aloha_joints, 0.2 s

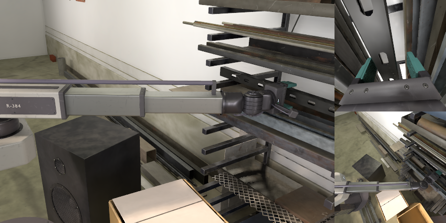R joints 33 235 235 86 -33 3, 965 -469 875, 100 0 -3, -3 0 -100, 75. Torso joints 411. Camera 4 -1178 1256, 49 79 -37, 85 -53 1
[0.570, 0.235, 0.235, 1.507, -0.576, 0.055, 0.80, 0.411]

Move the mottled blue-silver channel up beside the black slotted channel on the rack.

[0.576, 0.232, 0.232, 1.510, -0.582, 0.053, 0.80, 0.412]
